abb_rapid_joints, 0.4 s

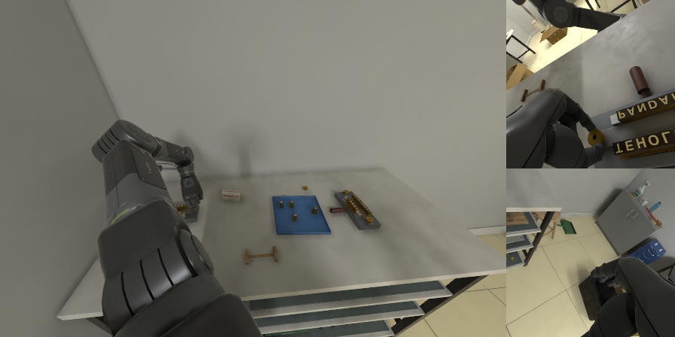R joints 18 78 30 128 -93 103 -147, 319 -387 312, 1 0 -100, 100 0 1, 96, tips 15 -12 123, 21 106 124, 4 106 125, -13 107 122, -28 104 102. L joints 15 105 -67 64 -31 88 22, 121 654 48, 0 0 -100, 20 98 0, 9, tips 15 -31 124, 15 -63 126, 6 -45 63, -10 -41 57, -22 -42 51. Torso joints 314. Base. Head 56 32. Camera 53 75 576, 47 70 -54, 82 -57 -2
T_ROB_R: MoveAbsJ [17.8,78.4,29.8,128.2,-93.3,103.2,-147.3], vmax, fine, tool0;
T_ROB_R: g_MoveTo 96.0;
T_ROB_R: Set_thumb [15.0,-12.0,123.1];
T_ROB_R: Set_index [21.1,105.7,124.2];
T_ROB_R: Set_middle [4.0,106.3,125.3];
T_ROB_R: Set_ring [-12.5,106.7,121.6];
T_ROB_R: Set_little [-28.2,104.4,102.2];
T_ROB_L: MoveAbsJ [15.0,104.5,-66.5,63.6,-30.5,88.2,21.7], vmax, fine, tool0;
T_ROB_L: g_MoveTo 8.8;
T_ROB_L: Set_thumb [15.5,-30.6,124.0];
T_ROB_L: Set_index [15.2,-63.5,125.6];
T_ROB_L: Set_middle [6.5,-45.3,63.1];
T_ROB_L: Set_ring [-10.1,-41.3,56.8];
T_ROB_L: Set_little [-21.7,-41.5,51.2];
Set_torso [314.0];
Set_base [0.0,0.0,0.0];
Set_head [55.5,32.2];

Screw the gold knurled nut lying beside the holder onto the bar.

T_ROB_L: MoveAbsJ [11.6,105.2,-53.7,78.1,-64.4,90.3,-4.0], vmax, fine, tool0;
T_ROB_L: g_MoveTo 0.0;
T_ROB_L: Set_thumb [15.3,-44.4,119.2];
T_ROB_L: Set_index [18.2,-45.3,119.5];
T_ROB_L: Set_middle [6.5,-45.3,63.0];
T_ROB_L: Set_ring [-10.0,-43.7,55.4];
T_ROB_L: Set_little [-21.3,-41.5,51.0];
